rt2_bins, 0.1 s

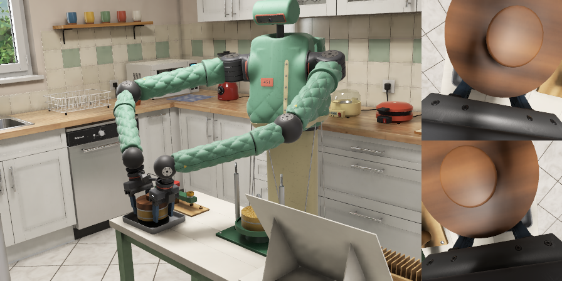R 834 -378 43, 7 17 -98, 93 -38 0, 61. L 883 -260 43, -7 -17 -98, -92 38 1, 62. Base. Camera 2415 626 762, -89 -39 -24, -39 92 -5

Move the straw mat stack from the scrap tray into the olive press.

0 127 128 135 128 128 128 116 127 128 135 128 128 129 119 128 128 128
